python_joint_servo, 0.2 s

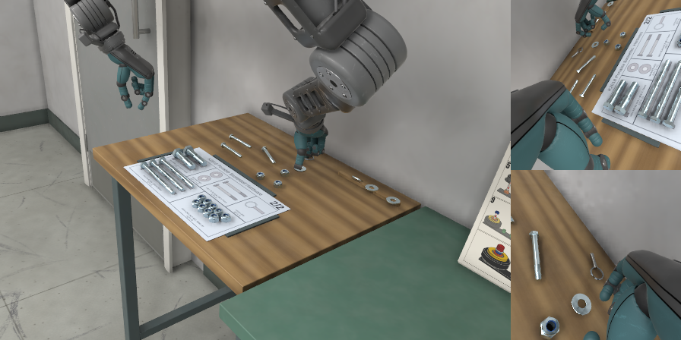R joints 38 32 -86 85 15 -36 51, 464 -62 29, -1 0 -100, 85 52 -1, 25, tips 17 19 106, 16 75 108, 7 43 74, -10 40 66. L joints -11 83 -63 137 -17 -37 69, 182 247 129, -8 5 -100, -84 54 10, 4, tips 15 -33 124, 16 -61 126, 6 -44 74, -10 -40 66. Torso joints 530. Base. Camera -296 -847 568, 55 70 -46, 80 -59 5
right.servo_j([0.660, 0.553, -1.499, 1.485, 0.254, -0.632, 0.891])
right.gripper.move(0.025)
right.move_thumb(0.017, 0.019, 0.106)
right.move_index(0.016, 0.075, 0.108)
right.move_middle(0.007, 0.043, 0.074)
right.move_ring(-0.010, 0.040, 0.066)
left.servo_j([-0.193, 1.450, -1.103, 2.390, -0.304, -0.649, 1.202])
left.gripper.move(0.004)
left.move_thumb(0.015, -0.033, 0.124)
left.move_index(0.016, -0.061, 0.126)
left.move_middle(0.006, -0.044, 0.074)
left.move_ring(-0.010, -0.040, 0.066)
torso.move(0.530)
base.move(0.000, 0.000, 0.000)

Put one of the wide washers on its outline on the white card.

right.servo_j([0.665, 0.545, -1.498, 1.472, 0.259, -0.627, 0.887])
right.move_index(0.016, 0.075, 0.107)
right.move_ring(-0.010, 0.041, 0.066)
left.move_index(0.016, -0.060, 0.126)
left.move_ring(-0.010, -0.041, 0.065)
